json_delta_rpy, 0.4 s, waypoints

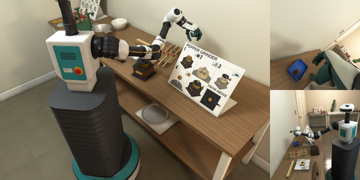R 477 -648 231, -6 -21 -98, -15 -96 22, 33, tips 15 23 124, 24 71 125, 7 71 125, -10 40 66, -22 39 59. Base. Camera -871 -511 909, 74 17 -65, 17 -98 -7

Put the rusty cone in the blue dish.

{"done": true}
